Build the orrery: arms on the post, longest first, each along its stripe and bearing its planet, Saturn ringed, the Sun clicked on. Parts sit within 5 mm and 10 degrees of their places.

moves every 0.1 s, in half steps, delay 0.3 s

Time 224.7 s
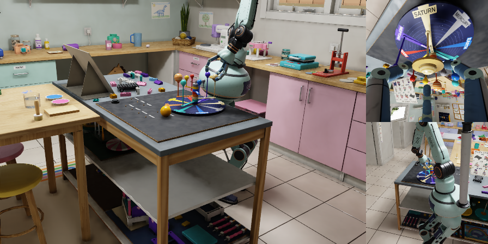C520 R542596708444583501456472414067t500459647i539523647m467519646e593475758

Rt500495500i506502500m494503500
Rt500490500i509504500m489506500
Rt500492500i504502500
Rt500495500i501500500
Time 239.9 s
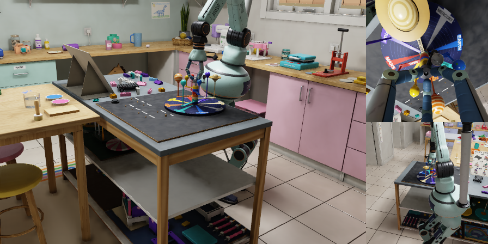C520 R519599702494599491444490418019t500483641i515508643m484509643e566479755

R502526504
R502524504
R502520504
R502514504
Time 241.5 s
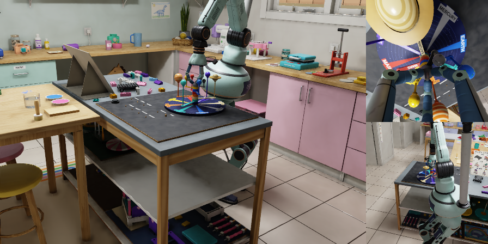C520 R519606702494599491444489418019t500484640i515510643m484511643e564482752

R500528500
hold
R500522500
R500514500
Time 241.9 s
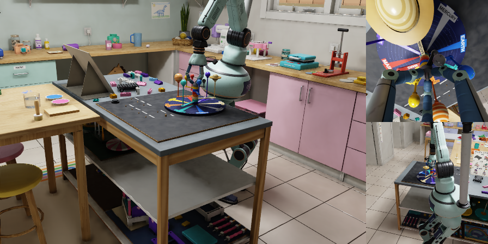C520 R519606702494599491444489418019t500484640i515510643m484511643e564482752

R500506500
R500498500
R500492502
R502490502
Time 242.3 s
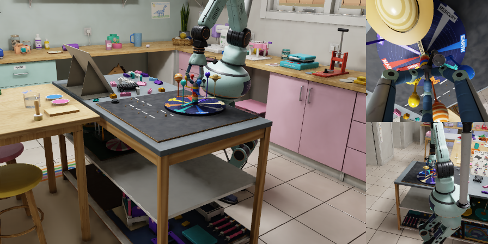C520 R519605702494599491444490418019t500484640i515509643m484511643e564482752

R502492502t500519489i470482474m531481474
Rt500522486i467481469m534479468
hold
R502498502
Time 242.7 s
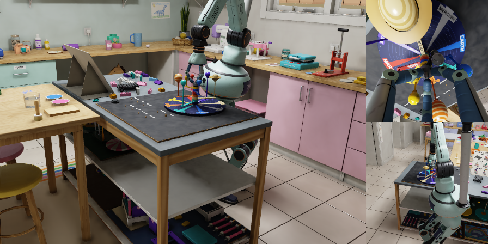C520 R519604702495599492444490418019t500483640i515509643m485510643e565481753

hold
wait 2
R500494502
R500488502
R502488502
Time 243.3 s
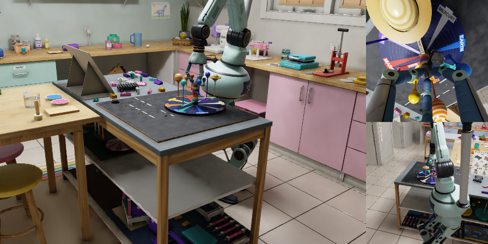C520 R519604702495599492444490418019t500483641i515509643m485510643e565481753

hold
hold
R502498502
hold
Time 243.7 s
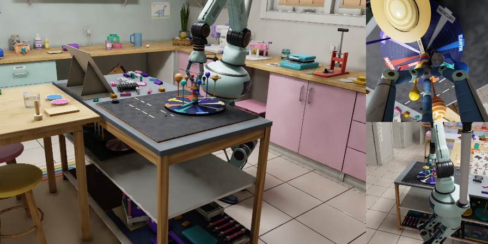C520 R519602702495599492444490418019t500483641i515509643m485510643e565481754

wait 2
R500484502
R500476502
R502490502
R502514502t500519489i471483475m530482475
R500528502t500516491i474485479m527483478
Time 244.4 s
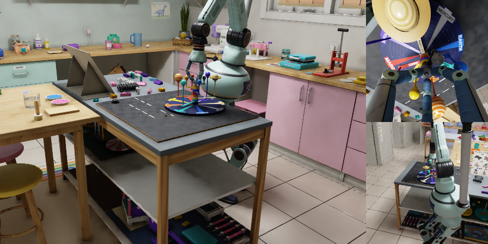C520 R519600702495600492444490418019t500483641i515509643m485510643e566479755

R500532502t500520488i470483474m531481473
R502530502t500523485i467481469m534479468
R502528502
R502524502
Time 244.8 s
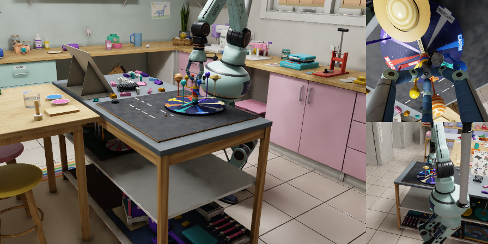C520 R518602702494599492444490418019t500483641i515508643m485510643e565481754

R500524502
R500524502
hold
hold
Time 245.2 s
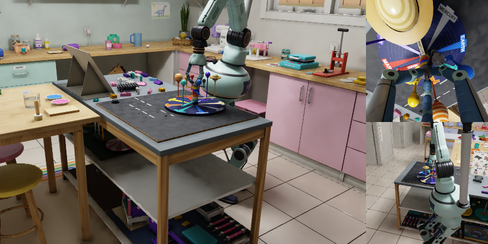C520 R519605702494599491444489418019t500484640i515509643m485511643e564482752

R502532500
R502538500
R500540500
hold
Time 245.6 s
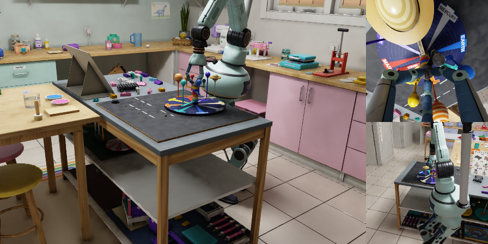C520 R519605702494599491444489418019t500484640i515509643m485511643e564482752

hold
hold
hold
hold
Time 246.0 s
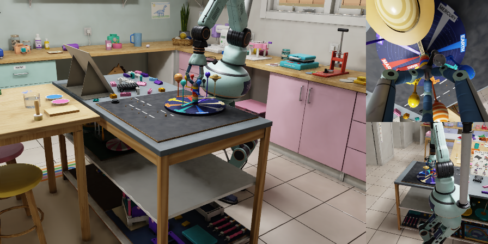C520 R519606702494599491444489418019t500484639i515510643m485511643e564482752

hold
hold
hold
R502528502
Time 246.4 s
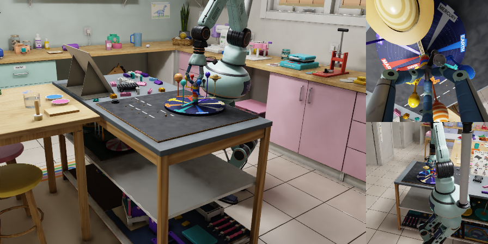C520 R518606702494599491444489418019t500484639i515510643m485511643e564482752

R502516502
R500506502
R500496502
R502492502
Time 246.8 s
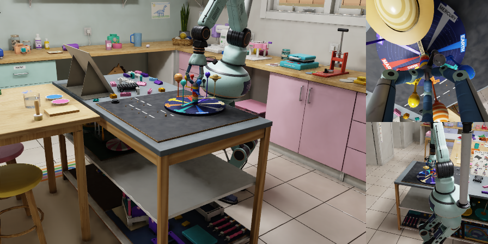C520 R519605702494599491444489418019t500484640i515510643m485511643e564482752

R502490502
hold
R502498502
hold
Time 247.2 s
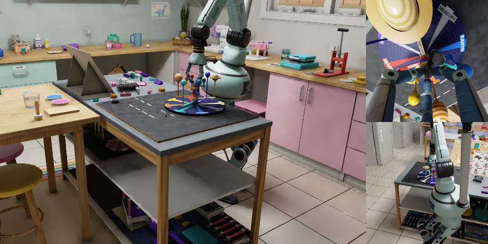C520 R518604702494599492444490418019t500484640i515509643m485510643e565482753

hold
hold
R502494502
R502488502
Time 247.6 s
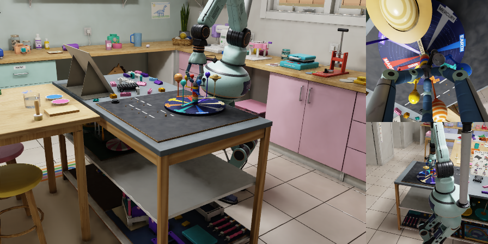C520 R518604702495599492444490418019t500484640i515509643m485510643e565481753

R502488502
hold
R502498502
hold
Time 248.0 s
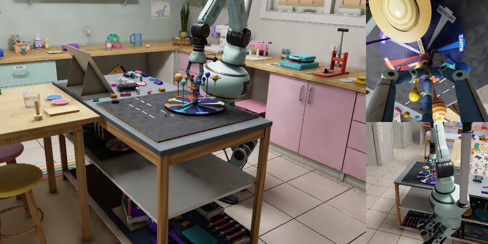C520 R518602702494599492444490418019t500484640i515509643m485510643e565481754

hold
hold
hold
R502480502t500519489i470482474m530481473
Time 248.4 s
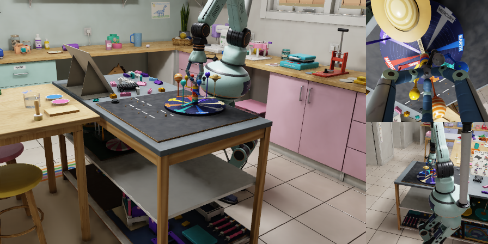C520 R518602702494599492444490418019t500484640i515509643m485510643e565481754

R502460502t500502499i488493491m513491491
R506440502t500482505i512507502m488506502
R514430498500496500500t500475506i522514504m478512504
R546436489502488500500t500475506
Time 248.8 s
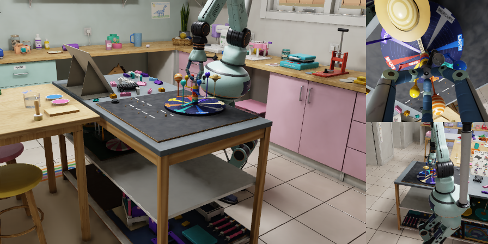C520 R518599702495599492444490418019t500483641i515509643m485510643e566480755

R581454480504482500500m483510503
R599468476504478500500
R605474477504476500500
R605480479504476500500
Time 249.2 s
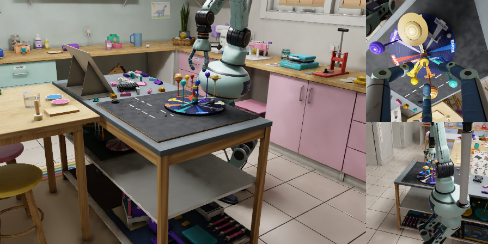C520 R526586701495600492449491415062t500459647i533520646m467519647e572475761

R605484479502476498500i501500500
R603486476502476498500
R605488477504476498500
R605488477504476498500
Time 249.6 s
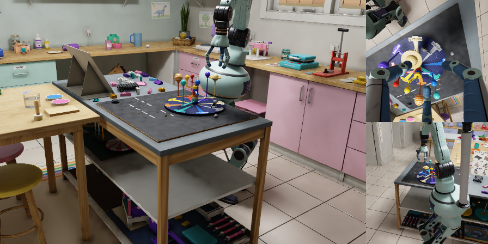C520 R551580695495600494467493406069t500457647i537522647m463522647e586471765

R607490477502476498500
R607490477502476498500
R605492477502478498500
R605494477502478498500
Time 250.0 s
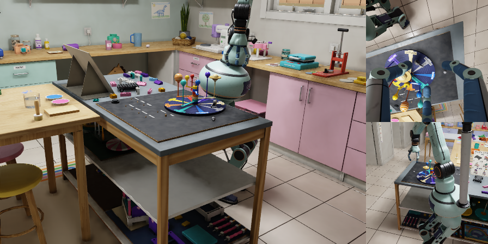C520 R572578691496600496483495402070t500457647i537521647m463522647e592471766

R605494477502476498500
R607494477502476498500
R607494477502476498500
R607494477502476498500
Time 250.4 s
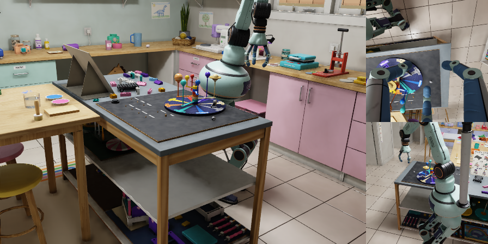C520 R597576685497600497502497400070t500457647i537521647m463522647e600473764

R607496475502476498500
R605496477502478498500
R607496477502478498500
R607498477502478498500
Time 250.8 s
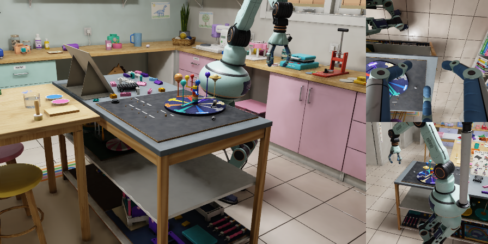C520 R618574681498600498518499402070t500457647i537521647m463522647e606476761

R605500477502480496500
R599500478502482496500
R587500480500484498500
R566502486
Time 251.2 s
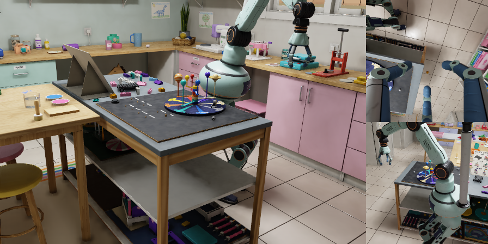C520 R641574676499600500534501406070t500457647i537521647m463522647e614482754

R548502489
R530502495
R516502496
hold
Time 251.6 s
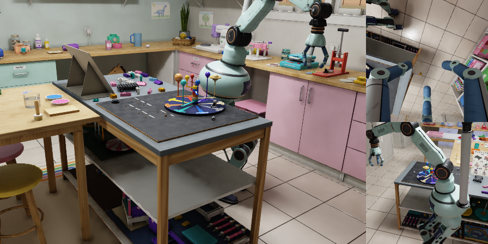C520 R658574672499600501542501409070t500457647i537521647m463522647e622490749

hold
hold
hold
hold
R486492502500506500500
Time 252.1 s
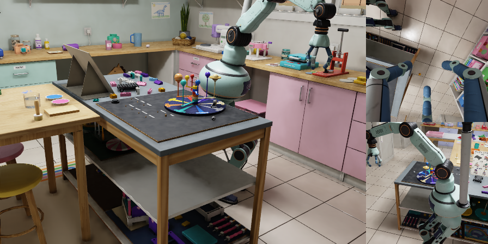C520 R662574672500600500542500409070t500457647i537521647m463522647e624492747

R470486505500514500500
R450486511500524500500
R432488516500534500500
R417492520500542500500
R407494520500546500500
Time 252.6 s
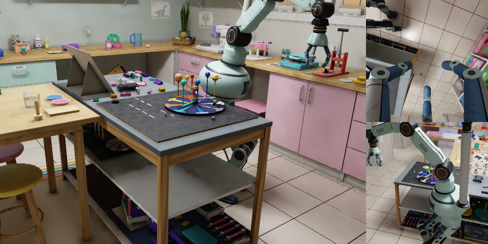C520 R659573672500600500538500407070t500457647i537521647m463522647e622490748

R401494522500548500500
R401496524500550502500
R403498522500548502500
R401500522500548502500
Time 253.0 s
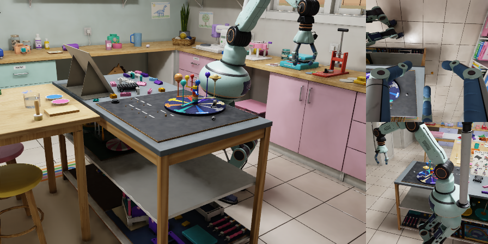C520 R639571677501600500504500400070t500457647i537521647m463522647e612480756

R401502522502548500500
R401502522502548500500
R403502522500548502500
R403502524500546502500
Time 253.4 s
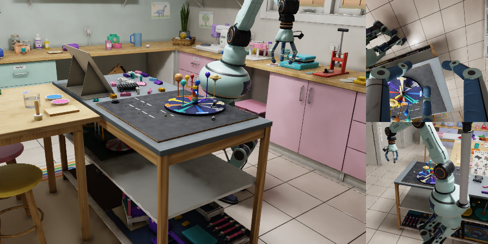C520 R617570681500600500467500405070t500457647i537521647m463522647e605475762

R403504524500544502500
R403504522500544502500
R401504522500544502500
R403506522500544502500
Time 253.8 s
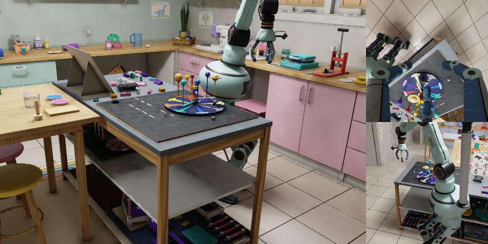C520 R598571686501600500440501420070t500457647i537521647m463522647e600473765

R411508520500538502500
R422508516500530502500
R438508514500518500500
R456508511
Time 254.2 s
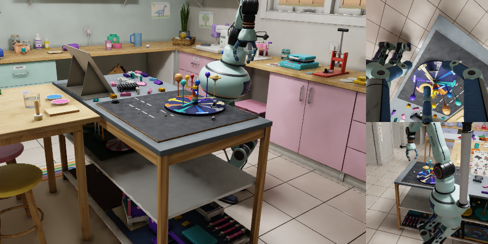C520 R575572691501600500415500448070t500457647i537521647m463522647e592471767

R474506505
R486504502
hold
hold
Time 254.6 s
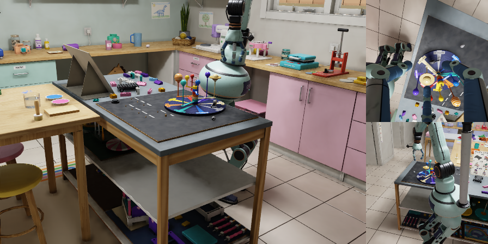C520 R563574694501600499409501458070t500457647i537521647m463522647e589471766

hold
B503499497
B511498489
B523496477
R504500498 B534494466
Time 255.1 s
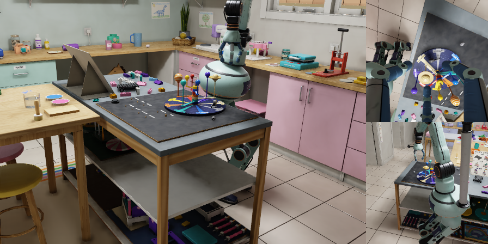C520 R561574694501600499409500458070t500457647i537521647m463522647e589471766

B545491455
B552490448
B558488441
B561487437
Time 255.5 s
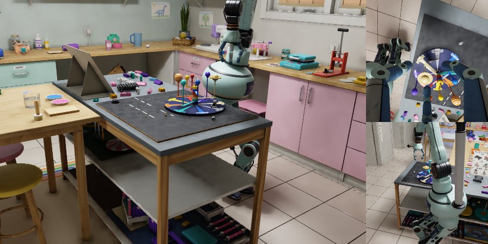C520 R561574691501600499407500463070t500457647i537521647m463522647e593471761

B563486436
B563486436
B559487440
B554489445
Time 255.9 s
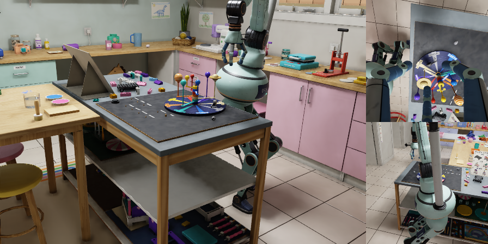C520 R562574681500600499402500482070t500457647i537521647m463522647e608471741

B547490451
B537492462
B527495473
B515498484
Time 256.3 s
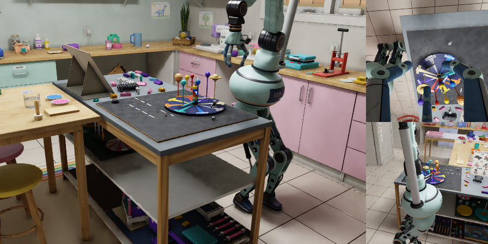C520 R561574672500600499400500498070t500457647i537521647m463522647e615471727

B507500492
R498498504500500500500 B508503490
B519507479
B532511466
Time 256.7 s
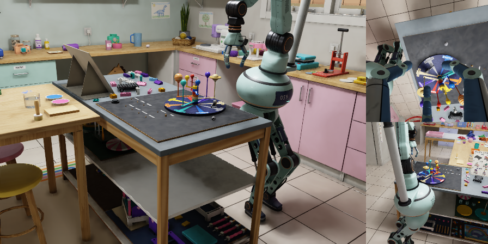C520 R560574667500600499400500507070t500457647i537521647m463522647e618471717

R510500494 B543515455
B550517446
B556518438
B560519433
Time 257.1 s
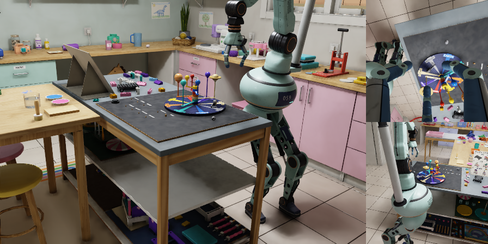C520 R560574669501600499401501513070t500457647i537521647m463522647e623471714

B561519433
B561519434
B558518437
B551516444
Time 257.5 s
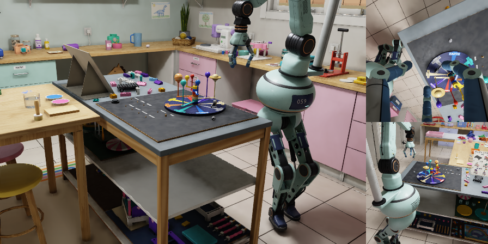C520 R568574668500600499405500531070t500457647i537521647m463522647e637471702

B542514453
B533511463
B522508475
B510504488
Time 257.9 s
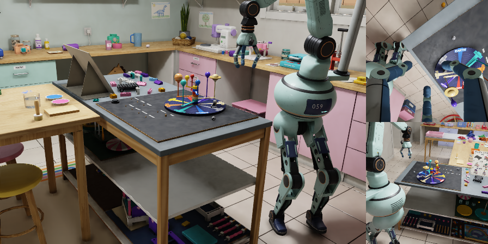C520 R575574666500600500412500548070t500457647i537521647m463522647e648471686

B507502492
B516503484
B530506469
B544509455
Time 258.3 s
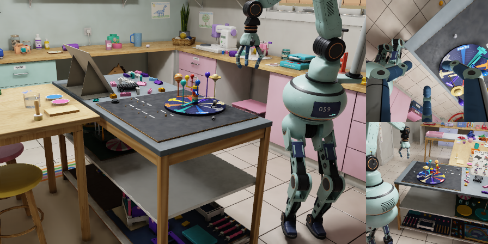C520 R577574664500600500417500555070t500457647i537521647m463522647e652471679

B554511445
B558511442
B557510443
B551509448
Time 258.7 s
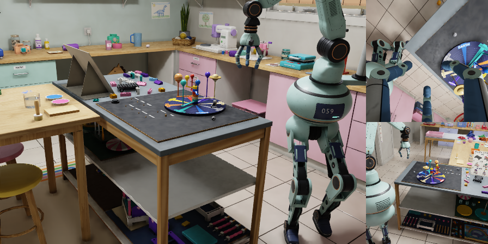C520 R578574663500600499422501562070t500457647i537521647m463522647e654471671

B543508455
B530506469
B515503484
B507500491
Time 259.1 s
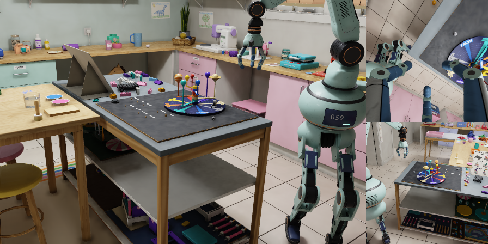C520 R580574657500600500433500574070t500457647i537521647m463522647e657471652

B513496485
B527491470
B542487455
B551484446
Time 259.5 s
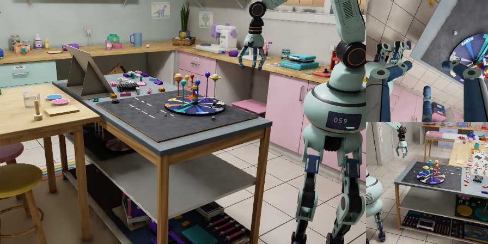C520 R580574657500600499439500579070t500457647i537521647m463522647e655471644

B557482439
B557481438
B554482441
B546485449
